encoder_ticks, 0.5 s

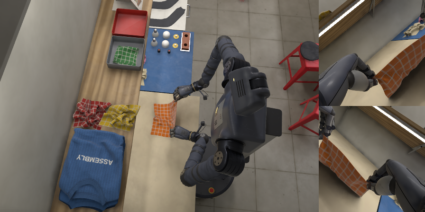R joints 16 61 -95 87 78 49 -24, 332 -275 107, 46 26 -85, 74 42 53, 0, tips 14 42 125, 21 52 126, 4 48 126, -12 47 121, -28 49 110. L joints 23 11 -112 82 -50 -84 115, 317 -48 107, 51 -10 -85, -84 16 -52, 0, tips 13 -37 126, 19 -49 125, 5 -47 124, -13 -47 122, -27 -49 109. Torso joints 932. Base. Camera 326 503 1784, 6 -39 -92, -98 -19 1
2232,2737,969,3038,2937,2605,1780,0,14,42,125,21,52,126,4,48,126,-12,47,121,-28,49,110,2315,2171,769,2985,1484,1093,3356,0,13,-37,126,19,-49,125,5,-47,124,-13,-47,122,-27,-49,109,932,0,0,2048

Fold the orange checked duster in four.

2152,2657,956,2902,2899,2723,1820,0,17,67,115,20,37,120,5,41,123,-12,47,121,-28,50,110,2230,2110,727,2825,1418,1072,3453,0,18,-64,115,19,-35,119,5,-43,122,-13,-47,122,-27,-50,109,932,0,0,2048
